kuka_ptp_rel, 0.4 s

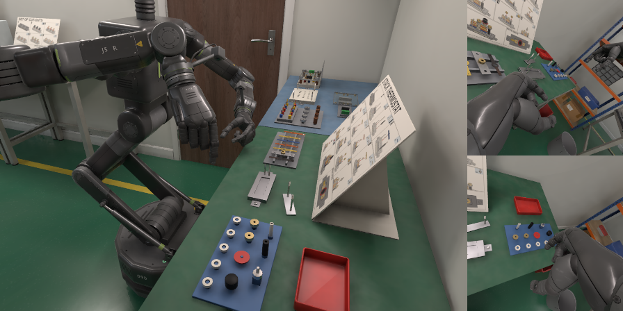R joints -6 96 23 121 68 -87 77, 404 -447 187, 0 8 -100, 72 -69 -5, 46, tips 15 5 124, 15 88 126, 6 43 74, -10 40 66, -21 39 60. L joints 53 27 -80 104 75 -10 59, 367 -154 70, -42 -88 -21, -90 43 0, 19, tips 15 -23 125, 15 -71 125, 6 -44 74, -10 -40 66, -21 -39 60. Torso joints 253. Base. Camera 628 -962 491, -25 83 -50, 95 30 1

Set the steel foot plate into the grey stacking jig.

R: PTP_REL {A1 11.03, A2 -4.17, A3 -12.17, A4 -0.70, A5 -1.23, A6 -1.10, A7 2.93}
R: GRIP(45.7)
L: PTP_REL {A1 0.76, A2 0.11, A3 -1.41, A4 -0.45, A5 1.19, A6 1.24, A7 -0.66}
L: GRIP(19.8)
SET_torso({t1 2.6})
